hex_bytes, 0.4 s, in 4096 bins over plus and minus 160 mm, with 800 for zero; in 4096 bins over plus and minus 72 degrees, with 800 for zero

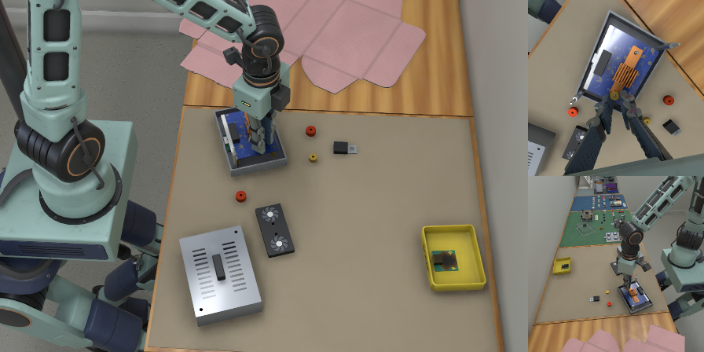R -14 1116 850, 0 100 0, 56 0 83, 15. Base. Camera 1176, -1 82 57, 100 1 0

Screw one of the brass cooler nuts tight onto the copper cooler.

81D7B48018007FBD3EE50800800800
